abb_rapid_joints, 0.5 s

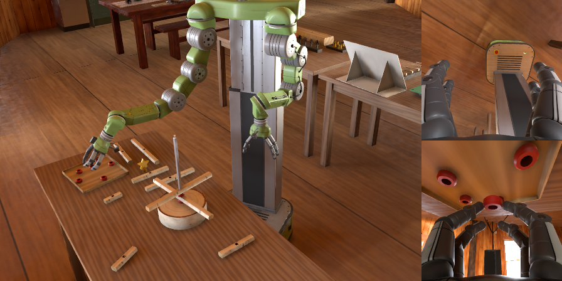R joints 28 21 16 58 152 65 89, 641 -534 78, 48 -43 -77, 66 75 0, 27, tips 18 -19 147, 18 24 147, -18 17 146, -18 -18 146. L joints -8 -56 48 115 130 135 -132, 252 171 90, 0 0 -100, 0 -100 0, 126, tips 18 74 147, 18 -74 147, -18 -74 147, -18 74 147. Torso joints 729. Base. Camera 1889 825 1131, -76 -43 -48, -46 89 -6
T_ROB_R: MoveAbsJ [27.6,20.5,15.7,58.3,151.5,65.3,89.0], vmax, fine, tool0;
T_ROB_R: g_MoveTo 27.1;
T_ROB_R: Set_thumb [18.2,-19.4,146.6];
T_ROB_R: Set_index [18.4,23.7,146.5];
T_ROB_R: Set_middle [-18.4,17.2,146.2];
T_ROB_R: Set_ring [-18.4,-18.4,146.5];
T_ROB_L: MoveAbsJ [-8.4,-56.4,47.5,115.2,129.5,135.2,-132.1], vmax, fine, tool0;
T_ROB_L: g_MoveTo 126.1;
T_ROB_L: Set_thumb [18.4,74.0,146.6];
T_ROB_L: Set_index [18.4,-74.1,146.5];
T_ROB_L: Set_middle [-18.4,-74.1,146.5];
T_ROB_L: Set_ring [-18.4,74.1,146.5];
Set_torso [729.3];
Set_base [0.0,0.0,0.0];

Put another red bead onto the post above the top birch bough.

T_ROB_R: MoveAbsJ [16.1,12.8,26.9,70.3,137.0,87.6,90.1], vmax, fine, tool0;
T_ROB_R: g_MoveTo 11.0;
T_ROB_R: Set_thumb [18.2,-16.4,145.6];
T_ROB_R: Set_index [19.4,19.7,145.5];
T_ROB_R: Set_middle [-18.4,15.2,145.2];
T_ROB_R: Set_ring [-18.4,-15.2,144.9];
T_ROB_L: MoveAbsJ [-8.3,-56.4,47.5,115.2,129.6,135.1,-132.1], vmax, fine, tool0;
Set_base [-0.2,0.0,0.0];
